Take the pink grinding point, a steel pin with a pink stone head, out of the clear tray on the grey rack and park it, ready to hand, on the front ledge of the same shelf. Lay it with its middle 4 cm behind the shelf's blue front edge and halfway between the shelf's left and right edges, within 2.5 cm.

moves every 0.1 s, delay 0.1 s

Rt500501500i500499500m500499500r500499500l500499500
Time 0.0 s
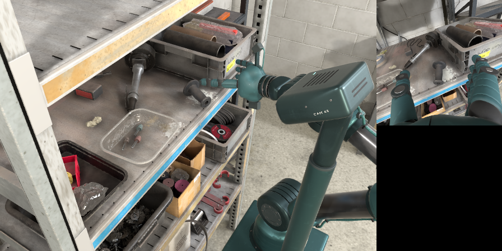C540 R527643470434527570575520563126t500424645i535574647m512574647r488574647l465574647

Rt500495496i500497500m500497500r500497500l500497500
Rt500507502i500491502m500491502r500486504l500483505
Rt500525508i500491502m500491502r500485504l500483504
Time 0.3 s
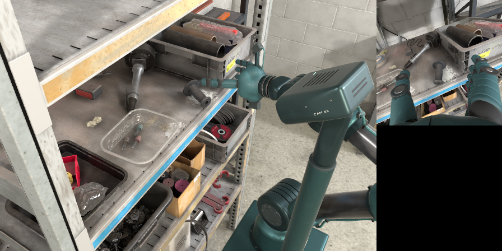C540 R527643470434527570575520563126t500424644i535571647m512571647r488571647l465571647

Rt500525508i500490502m500490502r500486503l500483504
Rt500526506i500492501m500492501r500490501l500483502
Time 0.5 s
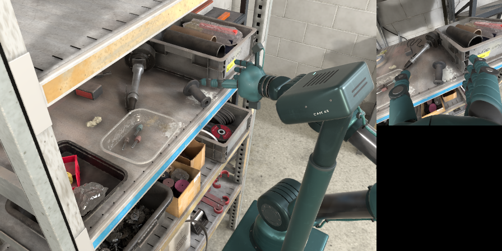C540 R527643470434527570575520563118t500428646i535567648m512567648r488564649l465562650

Rt500526505i500493501m500493501r500493501l500483502
Rt500526502i500493500m500493500r500493500l500483501
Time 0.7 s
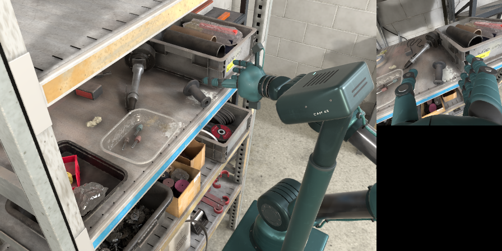C540 R527643470434527570575520563097t500443651i535561649m512561649r488557650l465553651

Rt500526501i500494500m500494500r500494500l500483500
Rt500526499i500495500m500495500r500495500l500483499
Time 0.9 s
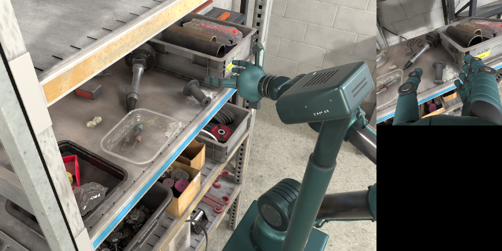C540 R527643470434527570575520563077t500458653i535556649m512556649r488552651l465540652

Rt500522497i500495499m500495499r500495499l500483498
Rt500518496i500495499m500495499r500495499l500484497
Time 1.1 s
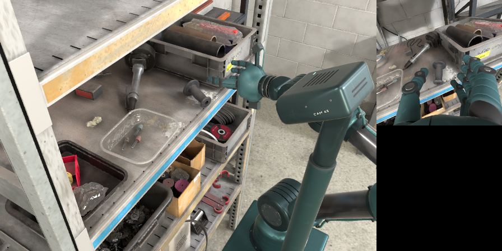C540 R527643470434527570575520563062t500471653i535554649m512554649r488549651l465530652

Rt500515495i500495499m500495499r500496499l500484496
Rt500513494i500495499m500495499r500495499l500484496
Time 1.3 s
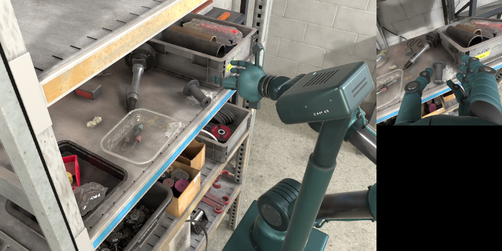C540 R527643470434527570575520563049t500480651i535550648m512550648r488545650l465521650

R499500500t500512494i500495499m500495499r500495499l500485495
R495501498501497497500t500512493i500495499m500495499r500496499l500485494
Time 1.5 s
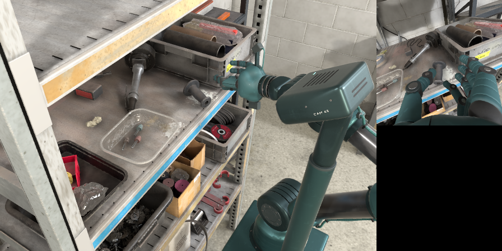C540 R527643470434527570575520563042t500485649i535548648m512548648r488544650l465514648

R490502495501494495500t500511492i500496499m500496499r500496498l500485493
R483503492502491492500t500509493r500496498l500486492
